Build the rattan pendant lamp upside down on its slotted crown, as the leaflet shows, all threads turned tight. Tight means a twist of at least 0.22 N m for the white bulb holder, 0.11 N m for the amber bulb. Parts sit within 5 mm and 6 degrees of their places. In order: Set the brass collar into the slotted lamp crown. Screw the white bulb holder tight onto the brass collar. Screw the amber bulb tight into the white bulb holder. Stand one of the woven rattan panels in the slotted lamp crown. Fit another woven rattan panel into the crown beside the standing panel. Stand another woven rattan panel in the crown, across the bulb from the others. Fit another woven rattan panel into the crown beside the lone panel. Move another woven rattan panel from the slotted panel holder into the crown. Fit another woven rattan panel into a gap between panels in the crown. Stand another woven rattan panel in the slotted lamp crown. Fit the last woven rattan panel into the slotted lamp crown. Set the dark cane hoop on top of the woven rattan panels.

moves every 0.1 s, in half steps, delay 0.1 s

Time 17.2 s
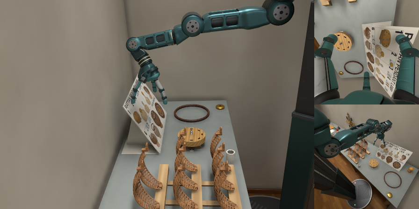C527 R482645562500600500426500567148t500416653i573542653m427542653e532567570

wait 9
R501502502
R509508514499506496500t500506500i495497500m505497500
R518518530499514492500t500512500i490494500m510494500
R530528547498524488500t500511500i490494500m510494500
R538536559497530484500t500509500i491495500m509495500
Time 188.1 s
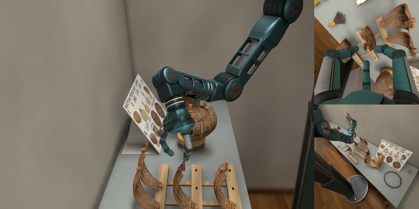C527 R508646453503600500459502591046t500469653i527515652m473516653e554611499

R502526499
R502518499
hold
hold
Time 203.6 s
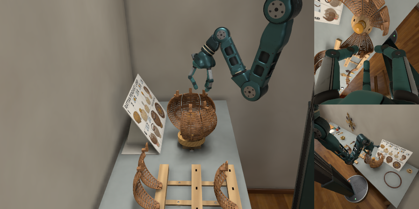C527 R541637558495599491600505499046t500469652i527515652m473516653e593634537

R485512373495436504500
R488512371499434503500
R492510370501430502500
R496508369501428504500
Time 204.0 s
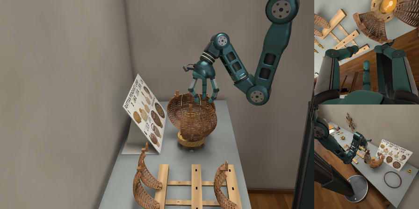C527 R539640531498599488589507544046t500469652i527515652m473516653e595634531

R498506368504426505500
R500506370504426507500
R502506369502426508500
R504506368502428506500
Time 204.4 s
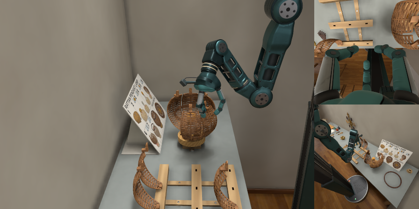C527 R539641504500600492553506584046t500469652i527515652m473516653e591634525

R504506368502430506500
R504506368502432506500
R507508370501434504500
R507510372503436501500
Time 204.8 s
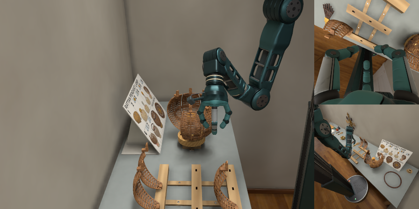C527 R541642476500600495505505600046t500469652i527515652m473516653e584631515

R506512387502444499500
R505512404503452497500
R505516429503464497500
R504520453501476497500
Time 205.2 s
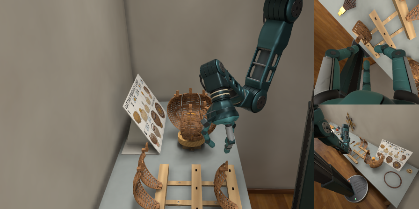C527 R543645454502600499467502594046t500469652i527515652m473516653e577626503

R501526477499488498500
R500526494
R501518502
hold
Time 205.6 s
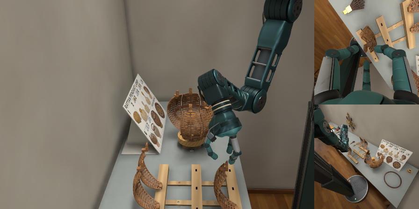C527 R543649449503600500459501591046t500469652i527515652m473516653e577626502

hold
hold
hold
R497506499
